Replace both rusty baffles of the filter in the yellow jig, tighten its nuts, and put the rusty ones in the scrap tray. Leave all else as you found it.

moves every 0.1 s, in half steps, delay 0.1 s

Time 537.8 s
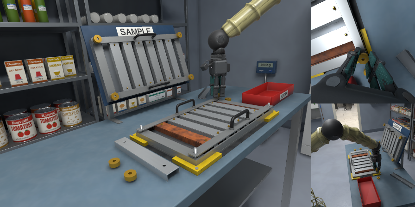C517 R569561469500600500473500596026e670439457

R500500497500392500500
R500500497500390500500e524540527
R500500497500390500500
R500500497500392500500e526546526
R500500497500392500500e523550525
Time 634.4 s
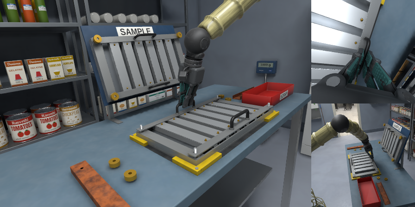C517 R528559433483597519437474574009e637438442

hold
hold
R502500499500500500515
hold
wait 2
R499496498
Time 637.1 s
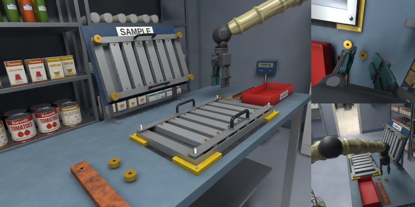C517 R582556495499600500448500586046e690453467

R507500507
hold
hold
hold
hold
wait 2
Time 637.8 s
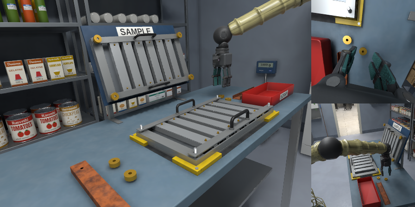C517 R583556496500600500449500586046e691453467

hold
R499504498
R499512498
R499526498
R499536498
R500542497e490520507
R500542497e493522507
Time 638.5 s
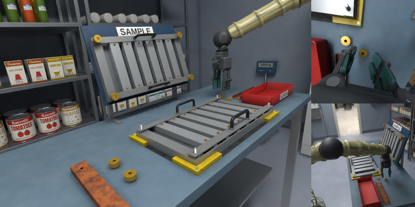C517 R583563496500600500449500586046e689456468

R500536500
R500528500
R499520498
R499512498
hold
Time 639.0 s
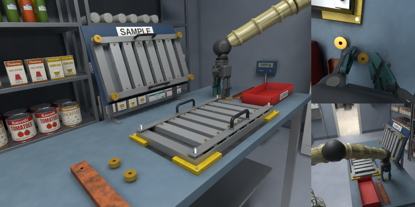C517 R583571496500600500449500586046e687459469

hold
hold
R500498497500500500475
hold
hold
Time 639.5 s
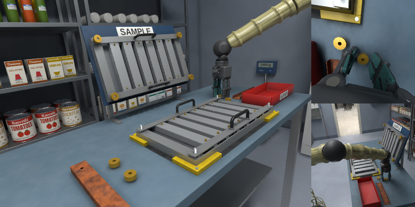C517 R583571496500600500449500586027e687459469

hold
hold
R500500500500500500492
R500496500
R499494498
R500486497
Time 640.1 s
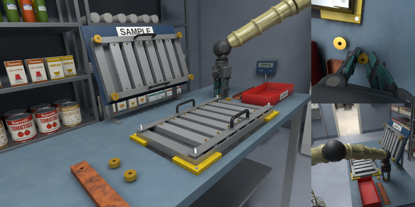C517 R583571496500600500449500586027e687459469

R500478497
R498470494500494500500
R495464486500486500500
R488460469502468499500e508490497
R480458445502442499500
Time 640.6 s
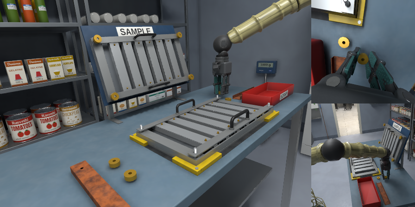C517 R582564494500600500442500582027e689456468

R471456425500418500500
R465456407500400500500e489488495
R464466402500396500500e485494496
R469480412499404498500e480498497
R475496434499426498500e479502498
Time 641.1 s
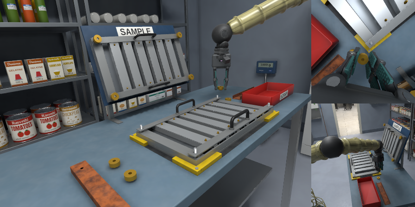C517 R574554472500600501401500513027e686453467

R482508458500452500500e483506500
R492514476498474501500
R497514490
R499508498
hold
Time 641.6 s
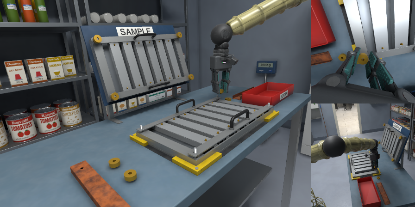C517 R571557464500600500402500481027e683454467

hold
R500498497
hold
R498500501
R497500507
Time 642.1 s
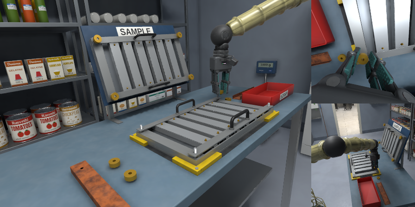C517 R571557464500600500402500481027e683454467

R496500508
R494500509
R494502509
R496502508
R496500508
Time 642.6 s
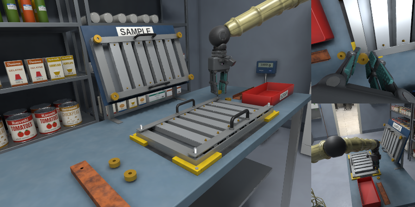C517 R570558467500600500402500481027e682455467

R496504505
R498508501
R500510500
R500510500
R500510497
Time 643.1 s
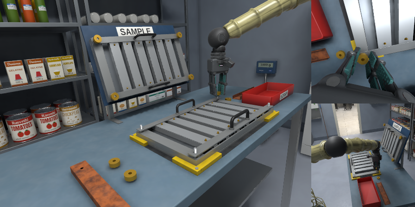C517 R570560468500600500402500481027e681456467

R500510497
R500510497
R500512497
R500514497
R499500498
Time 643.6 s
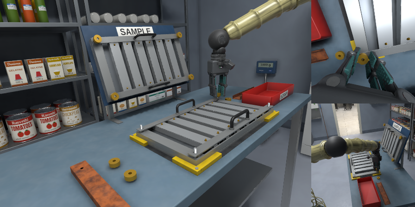C517 R570561468500600501402500481027e680456467

hold
hold
hold
hold
hold
R499500496500544500500e470444472
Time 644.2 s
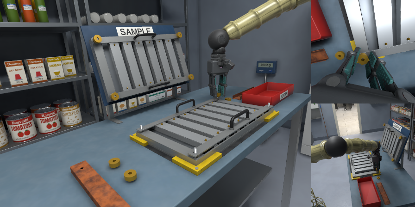C517 R570561468500600500402500481027e680456467

R499500498500590500500e456414456
R499500498500608500500
R500500497500610500500
R500498497500612500500
R500498497499612498500e469460471
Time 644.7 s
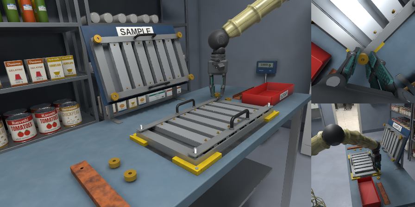C517 R569561468499600500420499559027e671439457

R500498497499612498500
R502498496500614500500e465460466
R502498496500614500500
R502498496499618498500
R501498494499620498500e451458449
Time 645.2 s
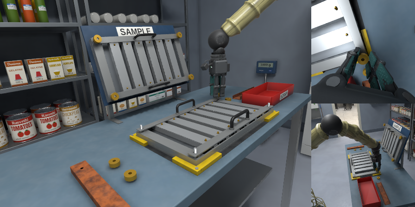C517 R569561469499600500511500599027e661428447

R501498494497622500500
R501498494498622501500
R501498494500622500500e442464440
R500498493499622498500
R498498494497622500500
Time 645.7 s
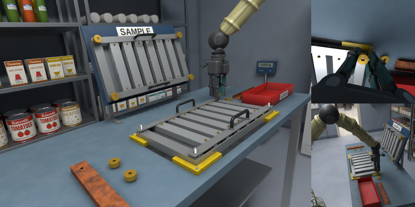C517 R570561469500600501595500532027e647418432

R498498494498620501500
R498498494500622500500e438482434
R498498494500622500500
R498498494500620500500
R496498495500622500500
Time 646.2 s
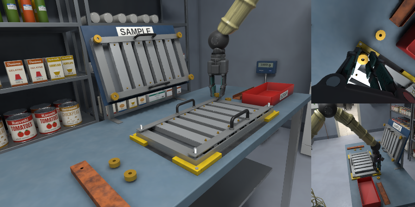C517 R570561468500600500570500429027e630414415

R498498497500622500500e439502436
R498498497500602500500
R498498497500554500500
R496498498500496500513
R498498497500438500500
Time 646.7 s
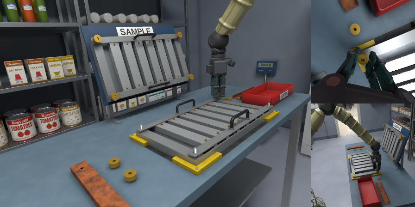C517 R570562468501600500499500400027e621415405

R499498498500398500500
R502500499500382500500e563498568
R500500500500380500500
R499500498500380500500
R499500498500380500500e563514568
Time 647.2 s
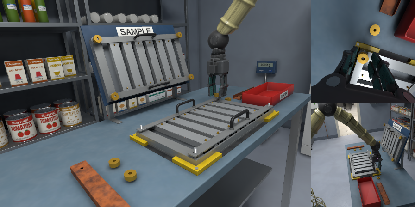C517 R569561468500600500581500442040e636415421

R499500498500378500500
R500500500500380500500e563524568
R502500499502380499500
R500500497502380499500e560534563
R499498498499380498500
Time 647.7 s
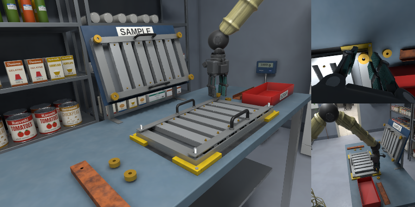C517 R570561468500600501587500549040e652421438

R500500500499380498500
R500500500500380500500
R500500497500382500500e549544551
R500498497500382500500
R502500499500386500500e540546542
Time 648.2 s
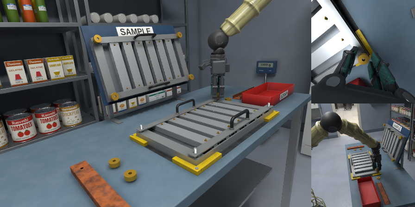C517 R569561468500600500495500600040e665433452

R499502498500388500500
R499500498500390500500
R499498498500390500500e528540529
R500498497500390500500
R500500500500392500500e525538524
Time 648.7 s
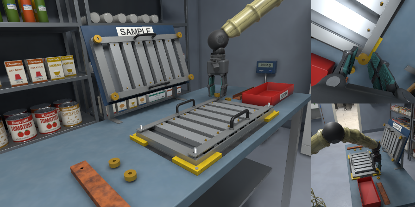C517 R569561468500600500411500546040e673443460

R499502498500392500500
R499500498501418502500
R500498497501462502500
R500498497500492500500
hold
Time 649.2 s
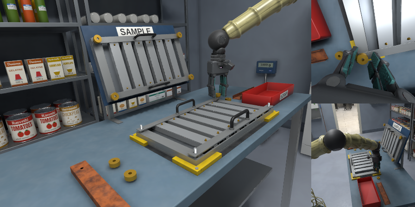C517 R570561468500600500402500481040e676448463

R499500498500500500481
R500500500500502500500
R502498499500504500500
R499498498500532500500e496494498
R499498498500574500500
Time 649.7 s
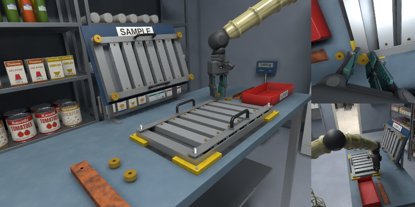C517 R570562468500600500401500484027e676448463

R499498498500602500492e483470483
R499498498500610500500
R499498498500610500500
R502498499500610500500e476462473
R502498499500610500500
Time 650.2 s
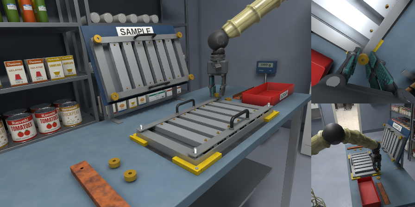C517 R569562468500600500429500571027e670439457

R502498499500612500500e469460468
R500498497500614500500
R502498496499618498500
R502498496499620498500e455456451
R502498496499622498500
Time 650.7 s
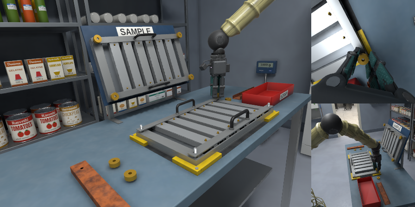C517 R569562468499600500527500596027e660427446

R502498496499620498500e449460446
R504498495499620498500
R503498493499622498500e444466439
R503498493500622500500
R501498494500620500500
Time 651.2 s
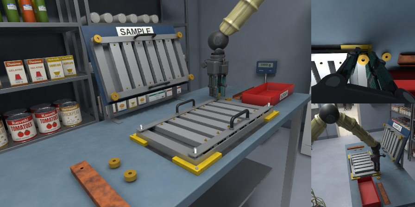C517 R569562469500600500599500516027e645418431

R501498494497620500500e440480437
R501498494498620501500
R501498494500620500500e439488436
R498498494500620500500
R498496494500622500500
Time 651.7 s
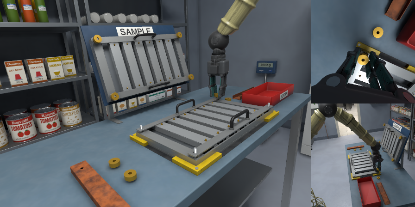C517 R570562469500600500558500419027e629414414

R498496494500612500500e440504434
R498496497500568500500
R498496497500514500513
R498496497500454500500
R500498497500408500500
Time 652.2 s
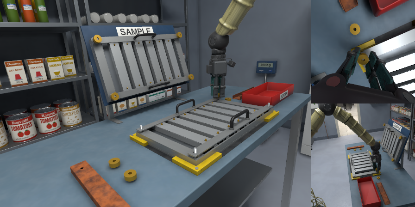C517 R569562468500600500504500400040e623414407

R502502499500384500500e560500566
R500502500500380500500
R499500498502380499500e562508569
R499498498502380499500
R502498499499380498500
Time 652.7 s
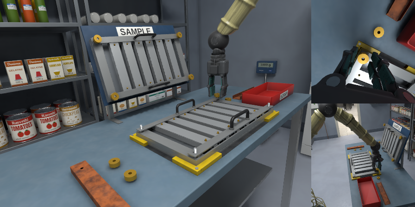C517 R569562468500600501589500455040e639415425

R500500500499380498500
R500502500500380500500e562530566
R499500498500380500500
R500500497500380500500e559538561
R500500497500380500500
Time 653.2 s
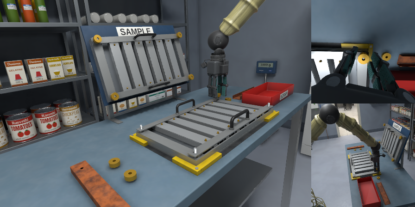C517 R569562468500600500579500561040e655423441

R502500499500380500500e554544555
R500498500500380500500
R500500500500382500500e544546547
R499500498500384500500
R499500498500386500500e536542536
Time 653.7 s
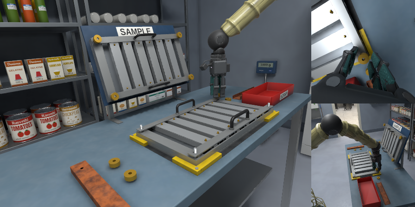C517 R569562468500600500480500598040e667435454

R499500498501388502500
R500500497501390502500e528540529
R500498497502392499500
R500500497502392499500e522538524
R499500498500390500500
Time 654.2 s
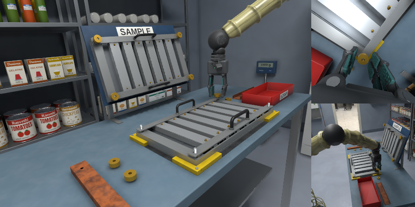C517 R570562468500600500406500533040e674445461

R500500500500408500500e525544524
R500500500500450500500
R500500497500484500500
hold
hold
